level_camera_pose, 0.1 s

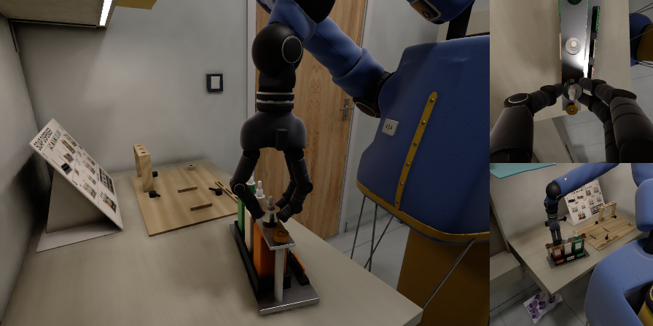R 45 228 428, -1 100 0, 98 1 19, 24, tips 0 -25 176, 15 22 177, -15 22 178. Base. Camera 401, 0 31 95, 100 0 0
R511557357499600500598501519024t500500500i500500500m500500500 B500500500

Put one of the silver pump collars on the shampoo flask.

R511558358500600501597501475009t500507498i500494498m500494498
